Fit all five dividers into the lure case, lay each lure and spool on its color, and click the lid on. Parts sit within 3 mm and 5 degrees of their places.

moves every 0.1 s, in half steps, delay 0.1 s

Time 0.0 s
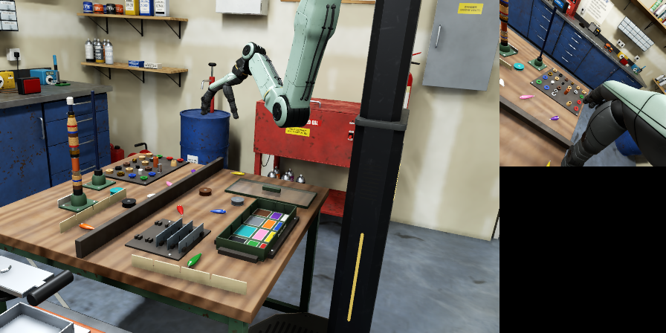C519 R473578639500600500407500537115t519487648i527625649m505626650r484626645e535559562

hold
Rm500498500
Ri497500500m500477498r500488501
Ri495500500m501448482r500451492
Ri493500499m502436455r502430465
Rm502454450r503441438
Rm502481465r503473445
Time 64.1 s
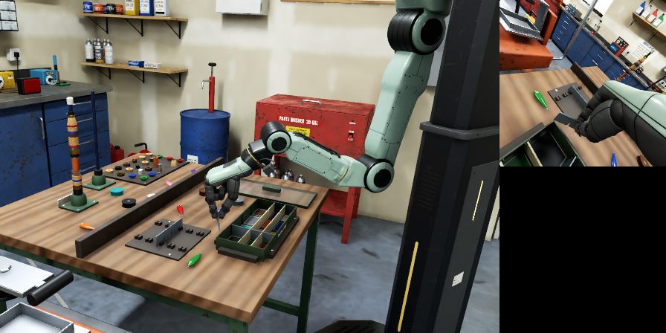C519 R486621504490600500401490494000t519547648i522563650m508554576r487550568e598597535

R562496537500444500500
R562496537500444500500
R564496541499444498500
R565496542501442497500
R564498541501442497500
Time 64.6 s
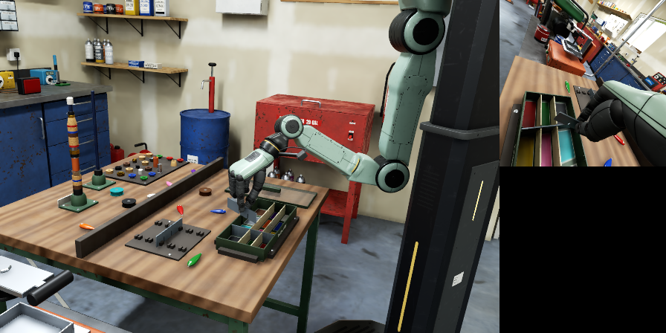C519 R504619514491599495418490444000t520547649i522563651m508554575r487552567e611598540

R561498536501446497500
R547508528501458497500
R527524518500474496500
R512528509500488496500
hold
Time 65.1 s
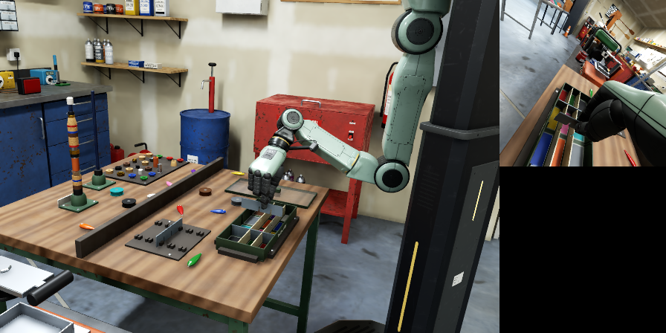C519 R518621523493599492448490415000t520547649i522563651m508554575r487552567e611598540

hold
hold
R502506499501502506500
R503510498502504511500
R505512497502502508500
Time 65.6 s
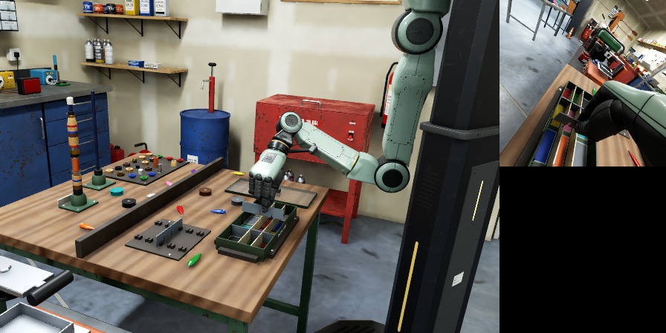C519 R518623523493599492449490415000t520547649i522563651m508554575r487552567e613598540

R502510499
R502508499
R503504498
R503504498499500498500
R500506500497500495500
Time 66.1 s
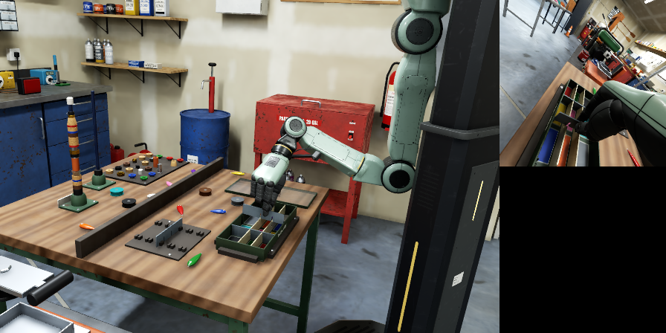C519 R519625522489599494449489415000t520547649i522563651m508554575r487552567e617598539

R498508501496500493500
R497510502497500495500
R498514501
R498516501
R500518500
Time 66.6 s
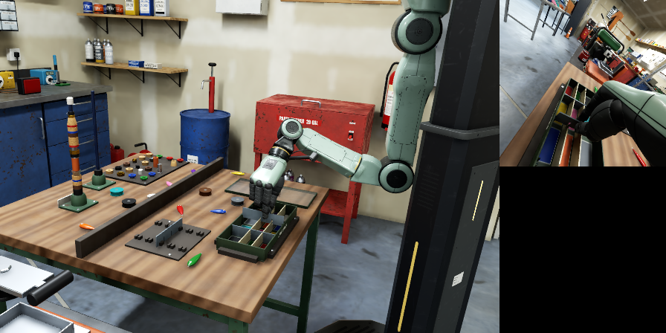C519 R519628522493599491448489415000t520547649i522563651m508554575r487552567e615598539

R500520500
R500518500
R499514503
R501510502
R500508500
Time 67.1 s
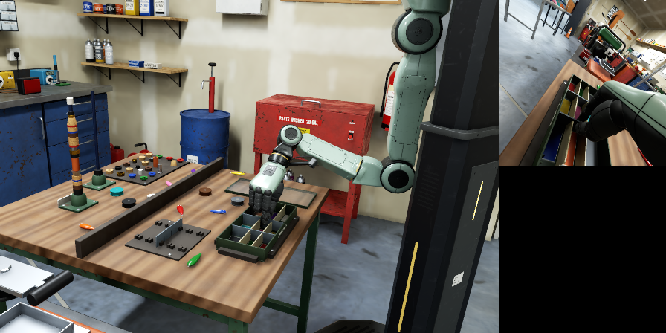C519 R518633523493599491448489415000t520547649i522563651m508554575r487552567e616598539

hold
hold
R500502500t501508497i501491497
R500500500t500503499i500497499
Rt500499500i500501500
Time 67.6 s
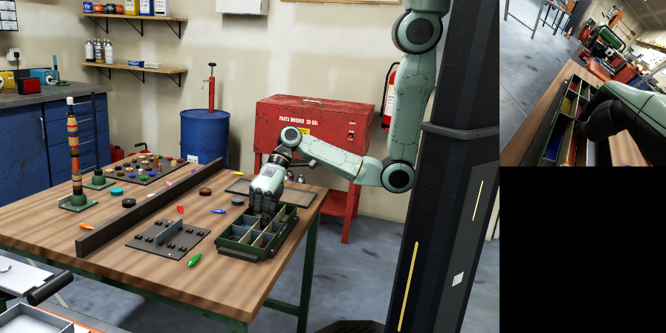C519 R519633523493599491448489415000t519547649i522564651m508554575r487552567e616598539

R500498500
Rt500499500i500501500
R500496500
R500494500t501497500i500503500
R500488500t500493500i499507499m500498503r500498503
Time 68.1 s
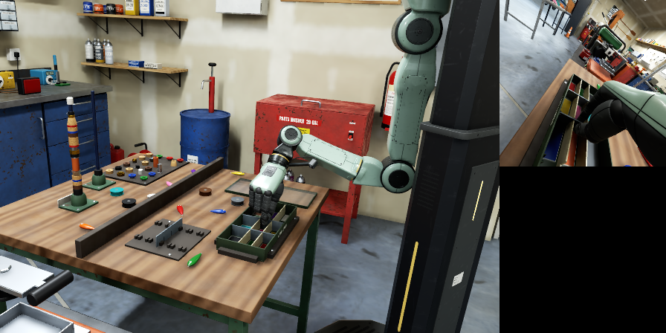C519 R519633523493599491448489415000t519545649i522566651m508554575r487552567e616598539

R500472500t500494500m500499505r500497507
R493458497499504498500t500497500m500499509r500497508
R469462488501520497500m500500508r500498507
R441472480502538499500m500500504r500499505
R421486473500550500500m500500503
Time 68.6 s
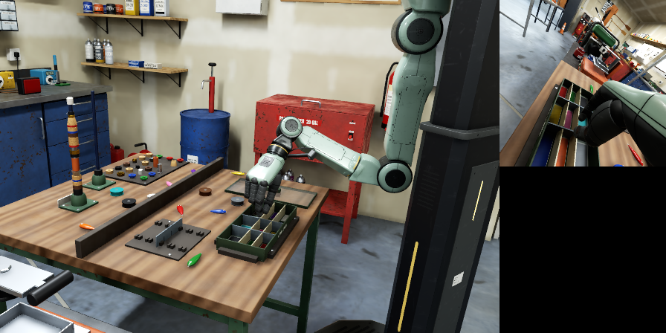C519 R514625521493599492439490421004t519540649i521573650m508552585r487548577e613598540

R413494468500558500500m500500503r500500502
R410498468501560502500
R413498468501558502500m499500503
R413498468499558503500
R411498469499558503500m500500501
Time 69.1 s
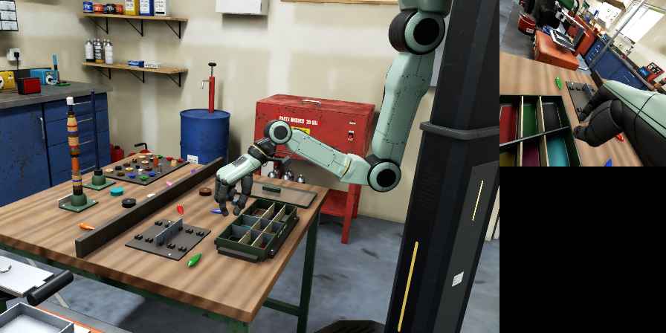C519 R490623513492600497407491463004t520540649i521573650m508552589r487548579e603597539

R411498469501558502500
R411498469501558502500
R410500468501558502500
R410500468501558502500
R416498469501556502500
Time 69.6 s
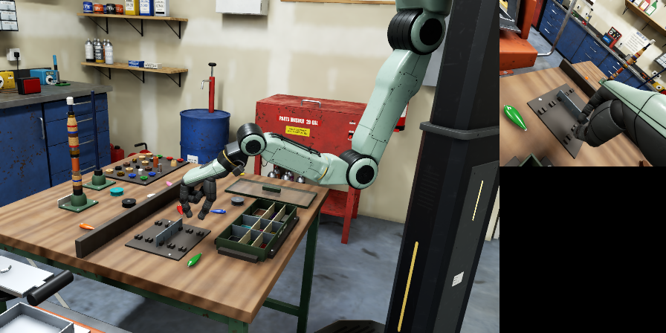C519 R466623505492600502402491517004t520540649i521573650m508552590r487548579e583593531

R422498472501552502500
R444506480501538502500
R468516489501522502500
R486516497501510502500
R496506500500504500500
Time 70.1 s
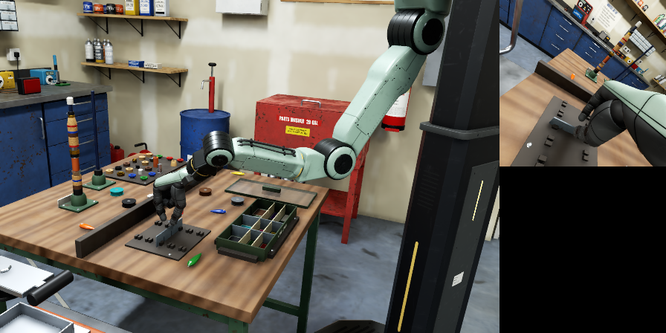C519 R450625500492600505414491550004t520540649i521573650m508552590r487548579e562582519

hold
hold
R498516501
R498530501501498502500
R501534502
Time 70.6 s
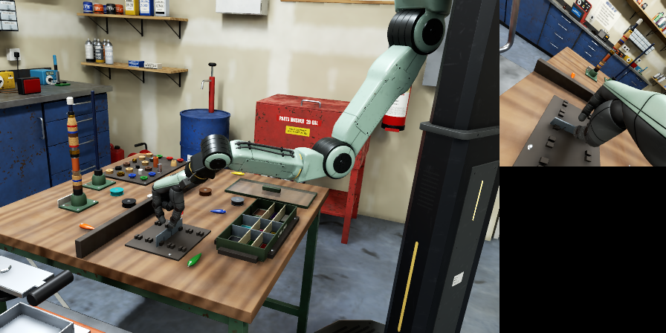C519 R450628500492600505414491551004t520540649i521573650m508552590r487548579e561582518

R503530501
R500518500
hold
hold
Rt500502500
Rt500505500i500496500
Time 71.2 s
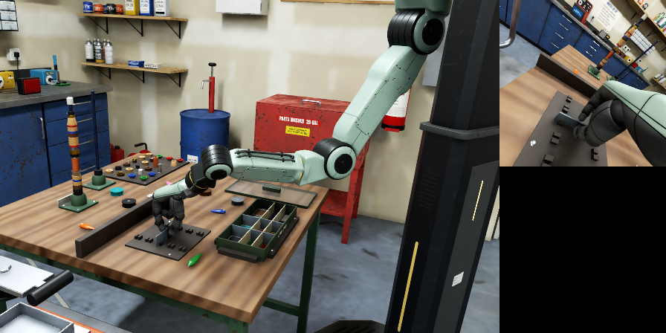C519 R450633500492600505414490550004t520540649i521573650m508552590r487548579e562582519

Rt500505500
Rt500505500i501496500
R502500499t500505500i501496500
Rt500504500i501496500
Rt500504500i500496500
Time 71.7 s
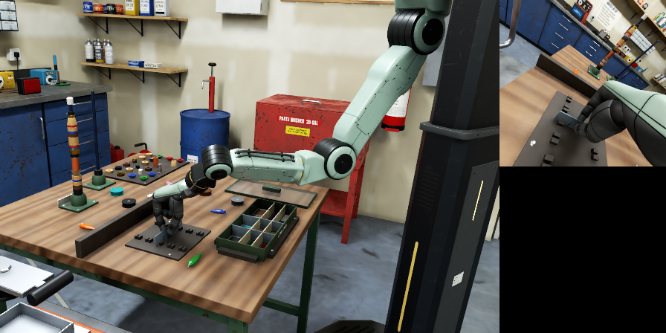C519 R450633500492600505414490550000t520546649i522568650m508552590r487548579e562582519

Rt500501499i500499499
Rt500505498i500495498m500500498r500500499
Rt501509497i502492497m500499496r500500496
Rt501511496i502491497
Rm500500496r500500496
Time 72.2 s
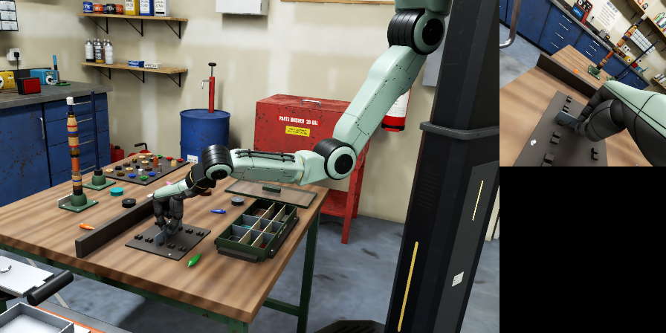C519 R450633500492600505414490550000t520548648i522566650m508552588r487548578e562582519

Ri501491497m500500496r500500497
R498498501t501509497m500500496r500500497
Rm500500496r500501497
hold
Rm500500496r500501497
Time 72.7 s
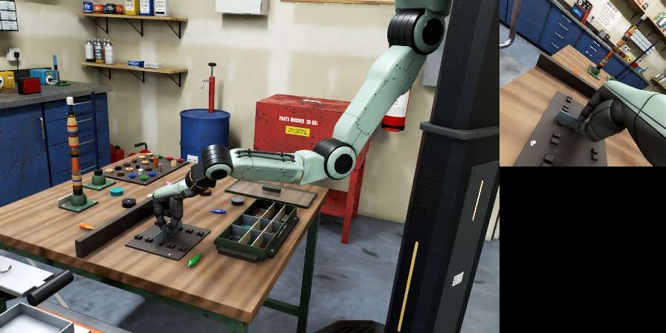C519 R450633500492600505414490550000t520549648i522565650m508552581r487548572e562582519

R501488502
R501468502m500501497r500501497
R515460510500490500500
R538470521502474499500
R556480531502466499500m500501499r500502499
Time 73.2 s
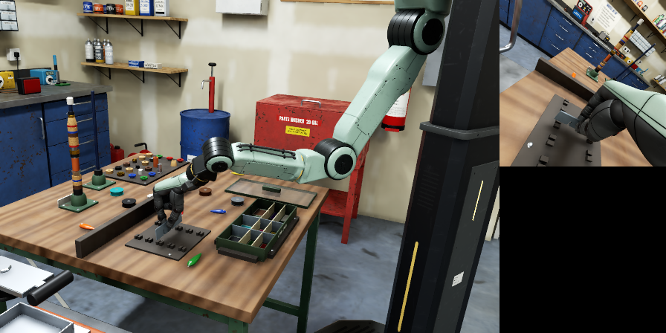C519 R451627500491600505413490547000t520549648i522565650m508553577r487550568e564583520

R568484536500460500500
R579488541500454500500
R582490544500450500500
R584488547499448498500
R588490550499448498500
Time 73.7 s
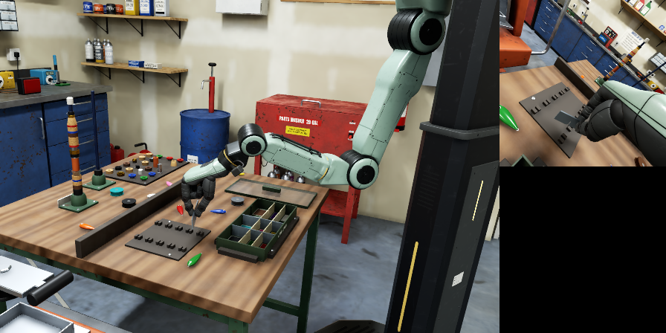C519 R470623510490599502401489510000t520549648i522565650m508554576r487552567e586594533

R588490550499446498500
R588490550501446497500
R588488550501446497500
R590490549499444498500
R592488552499442498500
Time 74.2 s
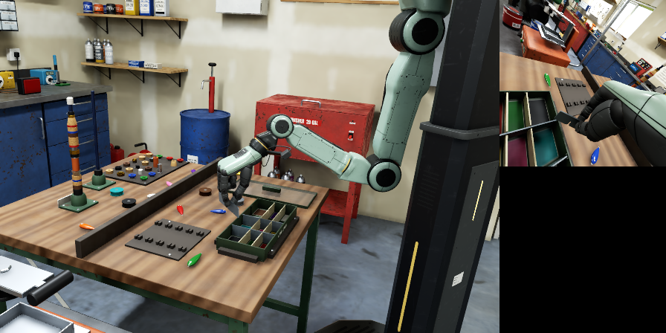C519 R494619523490599497409490461000t520549648i522565650m508554576r487552567e605597540

R597488556501440497500
R596494554501442497500
R587504548500446496500
R567518537501458495500
R536532521501476495500
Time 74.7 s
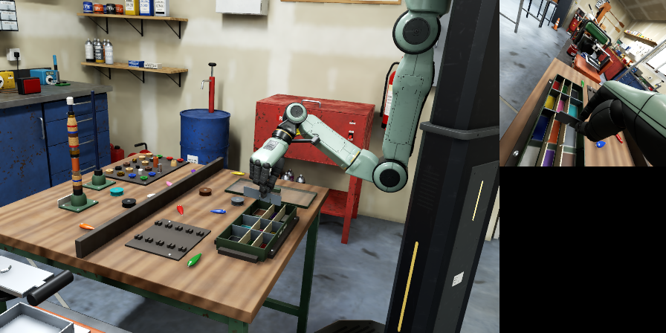C519 R522617538492599492445489417000t520549648i522565650m508554576r487552567e612598540

R512534509
R502520503
hold
hold
R503504501498500504500
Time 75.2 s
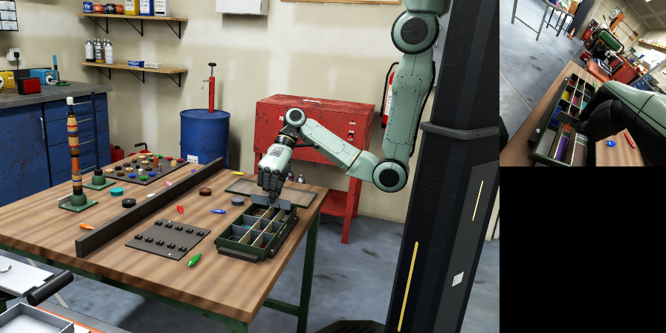C519 R524623539494600492450490414000t520549648i522565650m508554576r487552567e612598540

R505508501493500509500
R505508501495502510500
R503506501496502509500
R502508499
R502512499498500501500
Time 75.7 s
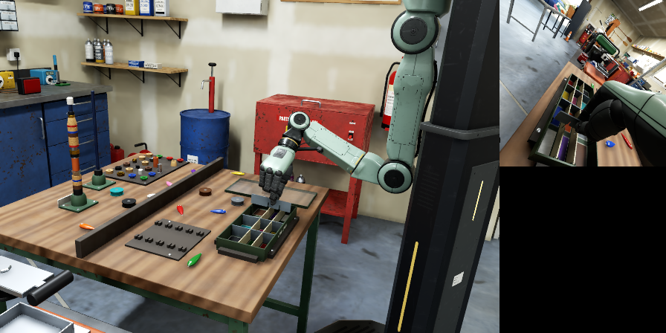C519 R525624540488599489450484415000t520549648i522565650m508554576r487552567e616598538

R503508498
R504504500
R503504501499500498500
R500506500499500494500
R498508501499500494500
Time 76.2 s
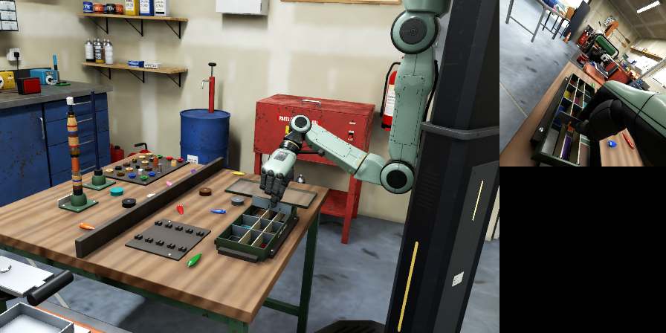C519 R526626539488598488450483415000t520549648i522565650m508554576r487552567e617598537

R497510502497500495500
R498512501
R498516501
R500520500
R500520500
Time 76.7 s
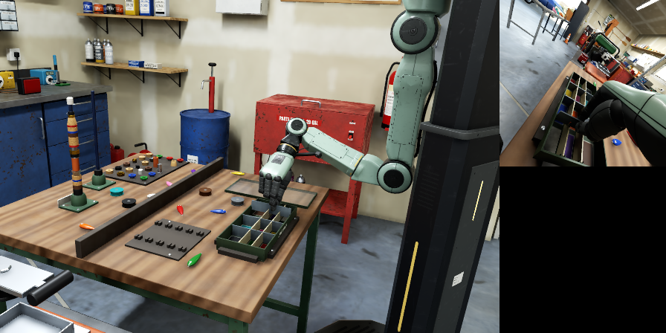C519 R525629540491599486450483415000t520549648i522565650m508554576r487552567e616598538

R500518500
R500514500
R498510501
R498506501
hold
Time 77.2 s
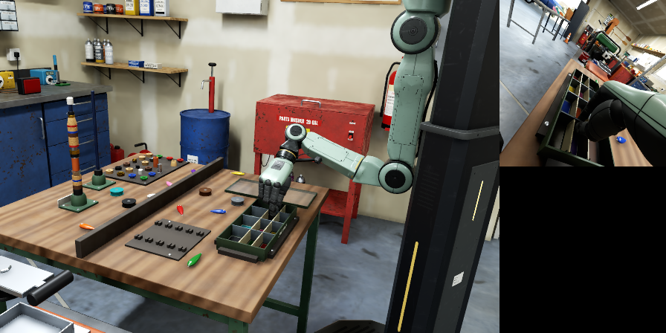C519 R525634540491599486450483415000t520549648i522565650m508554576r487552567e616598538

hold
Rt501505499i501495499
R500500500t499500500i500499500
Rt500499500i500501500
R500498500
Rt500499500i500501500
R500496500t500499500i500501500
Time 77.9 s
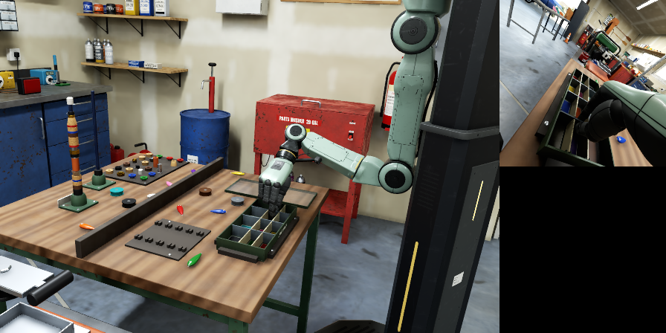C519 R525634540491599486450483415000t519547648i522567650m508554576r487552567e616598538

R500494500t500495500i499505500
R500488500t501500500i500501500
R500472500t500496500i499504500m500500502r500498504
R495460503502500499500t500493500i499506500m500499509r500498506
R473462525503504498500t500489500i499510500m500500507r500499506
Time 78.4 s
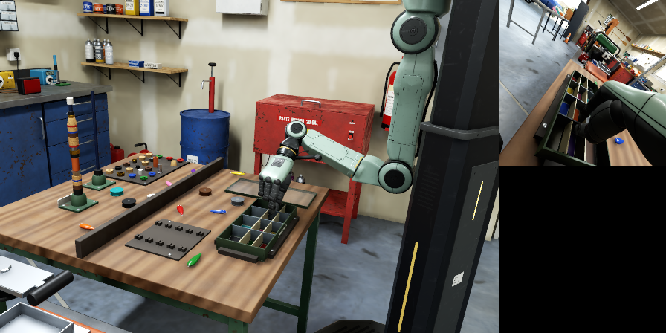C519 R525630540491599486450483415000t520545649i522570650m508554576r487551568e616598538

R448472550506510494500t500488500i498511500m500500503r500499507
R428484567508512493500t500488500i498511500m500498505r500499506
R420492576509514492500t500488500i499511500m500498505r500499505
R418496577510516494500t500488500i499511500m500500506
R420496576510516494500t500491500i500508500m500501502
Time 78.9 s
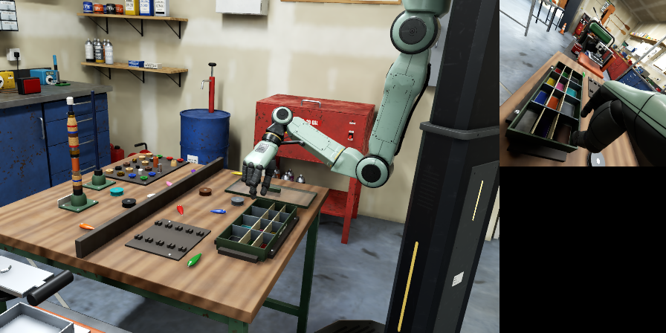C519 R511624554495600492442491419022t519527649i520586650m508551587r487549578e599597547

R424498571509514495500m500501502
R433504564509512495500
R459520541505508497500
R484530516
R499522503
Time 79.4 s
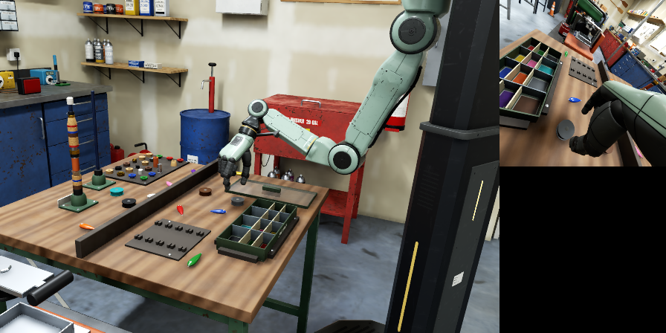C519 R493625571501600499433500426036t519519649i520594650m508552590r487549579e581591557

R502508499
R500502500503502501500
hold
hold
R512518488
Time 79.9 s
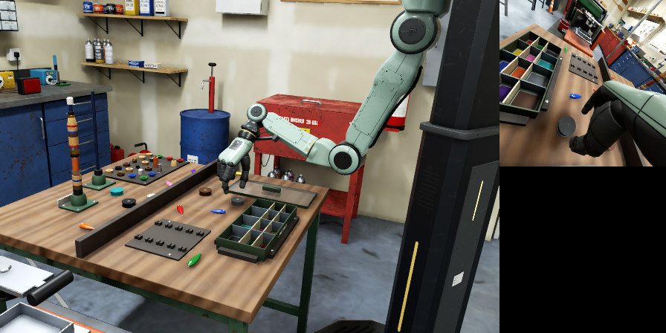C519 R493628572500600500432500427036t519519649i520594650m508552590r487549579e582592557

R519538481t500502500i500498500
R517546485t500504500
R506540494499498503500t501508499i501494499m500500498r500500498
R502524499t500501500i500499500m499500500r500499500
R501508502500500500500
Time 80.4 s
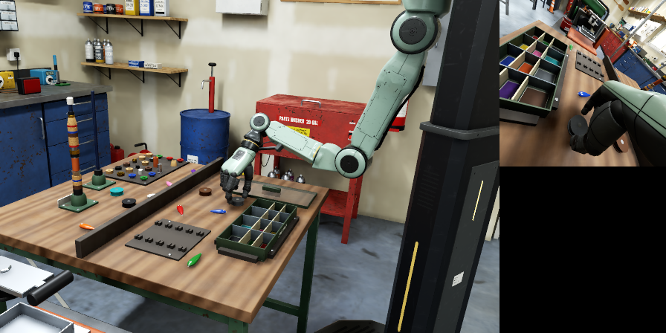C519 R496637569500600500432500426030t519523648i520591650m508553589r487549579e587593554

Rm500500501
Rt500500501i500499500
Rt500504500i500495500
Rt500505500
Rt500505500i500495500
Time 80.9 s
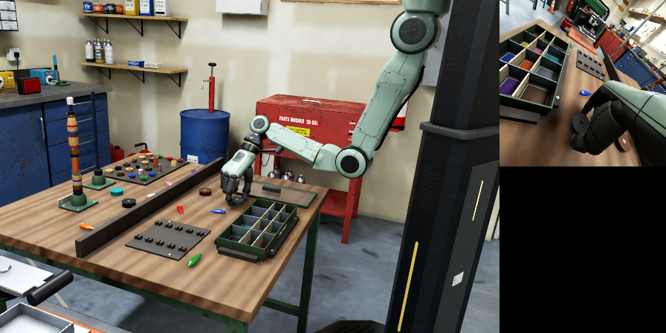C519 R496638569500600500432500426029t519523649i520590650m508552590r487548579e587593554

Rt500499500i500498500
Rt500503499i500495499m500500499r500501500
Rt501507498i501492498m500500497r500501497
Rt501512498i501489498m500499496r500500496
Ri501491498m500500496r500500496
Ri501490499m500500496r500500497
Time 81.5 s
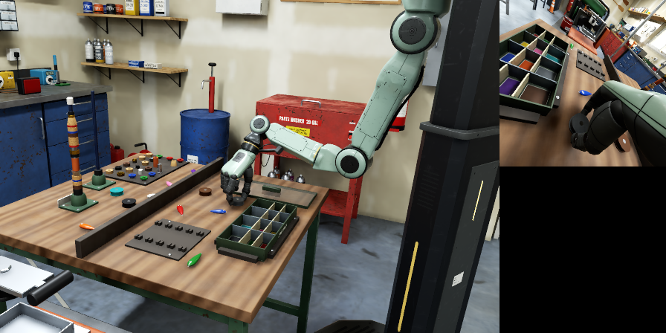C519 R496638569500600500432500426024t520526648i520586650m508552586r487548576e587593554

Rm500500496r500500497
Rm500500496r500500497
Ri501490498m500500496r500501497
R499496498m500500496r500501497
R501480497
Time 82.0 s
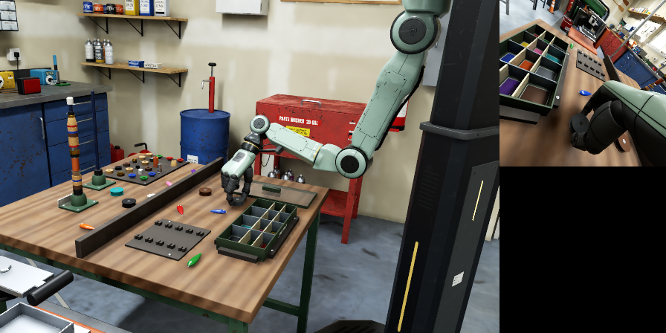C519 R496638569500600500432500426024t520526648i520586650m508552580r487549571e587593554

R505462492m500501497r500501497
R515452470500504500500
R525450445500508500500
R536456424500512500500m500501499r500502499
R541462412500516500500
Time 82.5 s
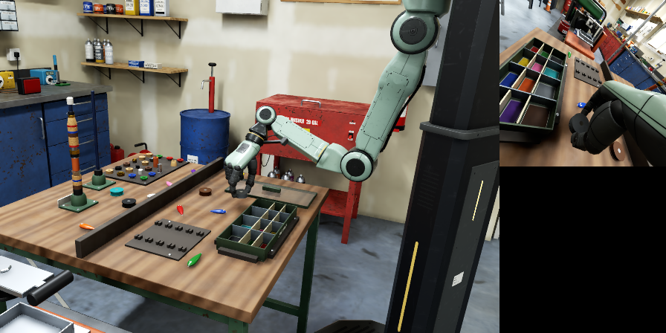C519 R499626561499600500429500429025t520526648i519586650m508553576r487550568e590595551

R543468409498516501500
R542474411497514499500
R535500423499512498500
R527528440499510498500
R515540467497506499500
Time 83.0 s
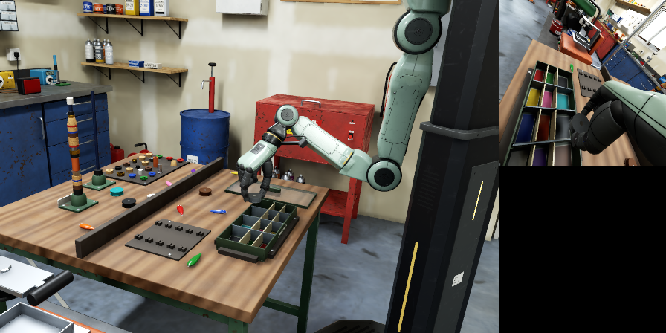C519 R510622538500600501420500440025t520526648i519586650m508554576r487552567e607598541

R505538490498502501500
R501522497
hold
R500500500
hold
Rt500508499i501492499
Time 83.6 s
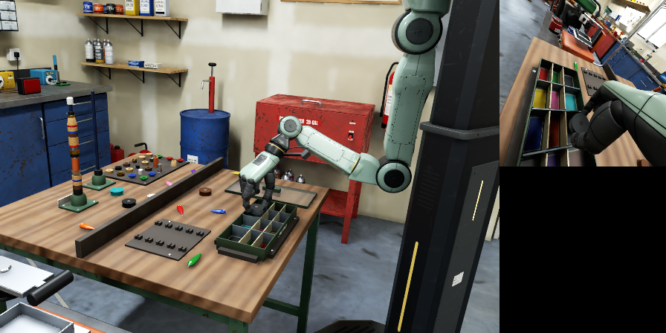C519 R511628535500600500419500441025t520526648i519586650m508554576r487552567e613598540

Rt500503500i500497500
R500498500t500499500i500501500
R500496500
Rt500499500i500501500
R500496500t500499500i500501500
R498494501t500497500i500503500
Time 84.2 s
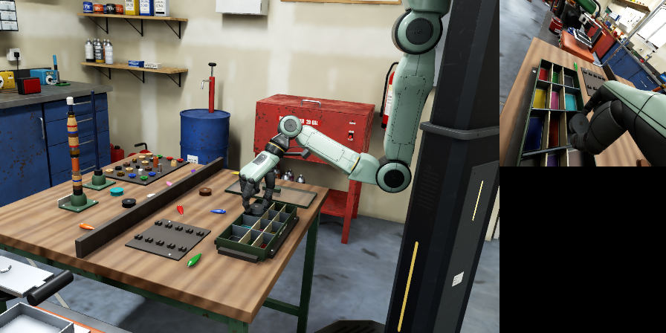C519 R511628535500600500419500441028t519524649i519588650m508554576r487552567e613598540

R490482511t500495500i500505500m500499504r500498503
R478472525500498500500m500498508r500497507
R456480550500494500500m500498509r500497508
R433496575500492500500t501500500m500500507r500498507
R419502591499490498500t500499500m500500506r500499505
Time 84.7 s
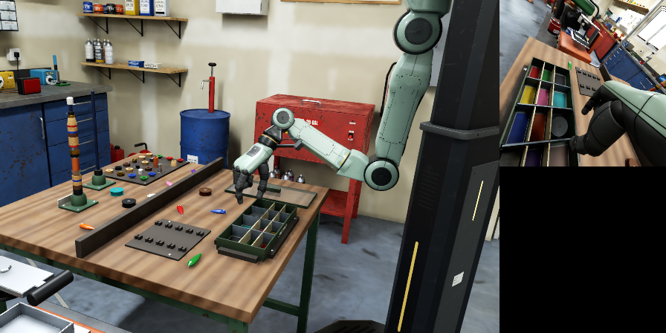C519 R502624545499600500421499438034t519519649i519593650m508552585r487548576e600597544

R415502596499490498500r500500504
R414502594500492500500
R418502592503492501500i500501500
R422502587503490501500
R424502583501492502500m500501501
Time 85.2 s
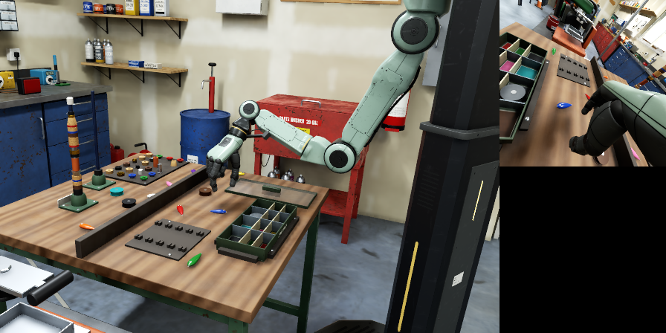C519 R482624569501600499427500432035t519519649i519593650m508552589r487548580e577590556

R428502578501494502500
R436500571503494501500
R447506560504494502500
R465516540501496502500
R482520520501498502500
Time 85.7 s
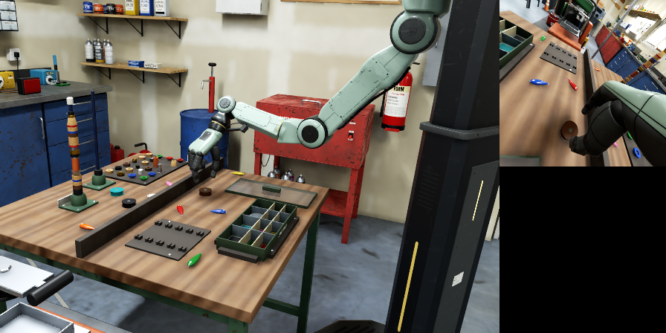C519 R465626588501600499432500427036t519519649i519594650m508553590r487548580e557576571

R491512505
hold
hold
hold
R511520491
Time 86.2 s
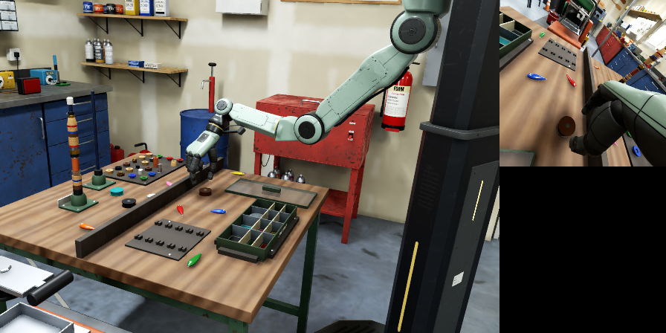C519 R463628589500600500432500426036t519519649i519594650m508553590r487548580e554573573

R520540483t500502500i500498500
R517546485t500503500i500497500m500500499
R506540494t501507499i501493499m500500497r500500498
R502526499t500501500i500498500m499500500r500500501
Ri500501500m500500501r500500501
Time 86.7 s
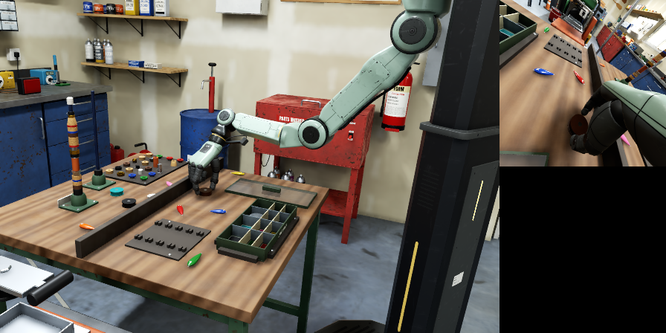C519 R466637587500600500432500427029t520523648i520589650m508553588r487549579e557576571

R500500500r500500501
Rt500501500i500499500
Rt500505500i500495500
hold
Rt500505500i500495500
